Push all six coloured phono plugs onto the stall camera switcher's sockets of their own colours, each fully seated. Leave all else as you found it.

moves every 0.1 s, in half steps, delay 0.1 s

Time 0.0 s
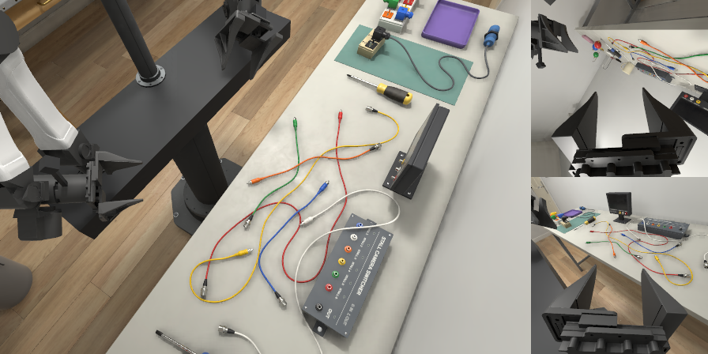C562 R432637320591537518510524403075 L479632390495532405574565518075

hold
R501500499496496501500
R503500497489488502500
R505500493477476504500
R506500489467466505500
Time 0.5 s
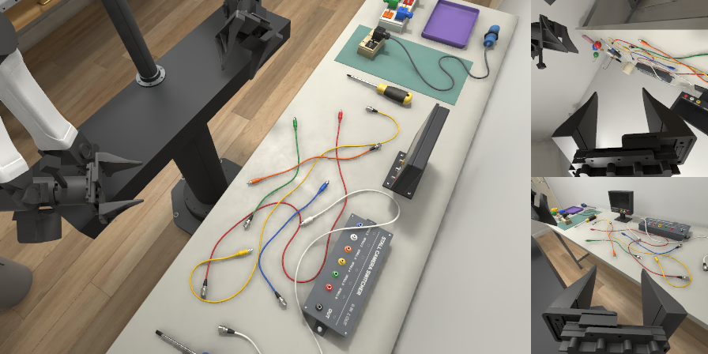C562 R432636319590538521514519403075 L478632390495532405574565518075

R509500486459458505500
R514502485454452503500
R518506481450448501500
R520508480450446501500
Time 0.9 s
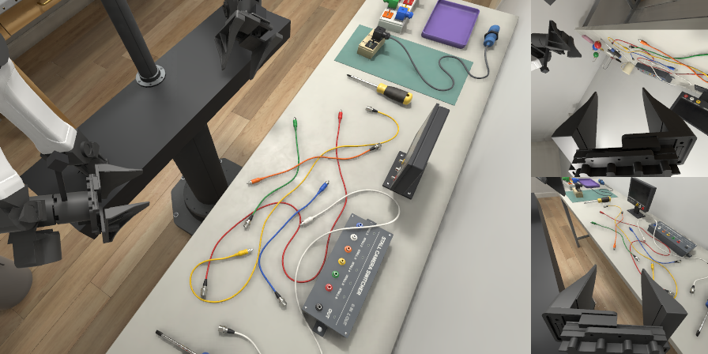C562 R435637316582548532540493408075 L478632390495532405574565518075

R522510480450444501500
R524512479452442500500
R527514476453442499500
R528516475454442496500
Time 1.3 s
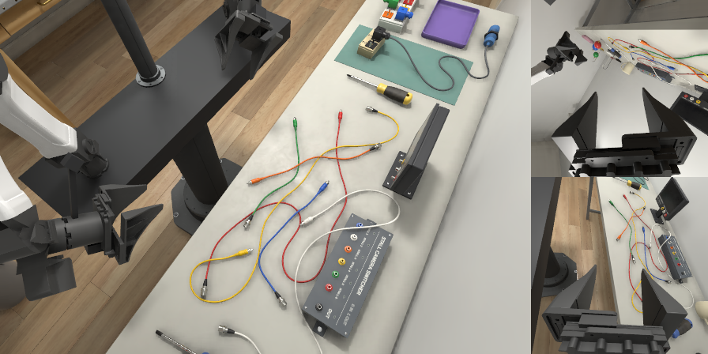C562 R440639311568560542568467435075 L478632390495532405574565518075

R533518474454442493500
R537518472454442493500
R543518473456442493500
R546520473456442493500
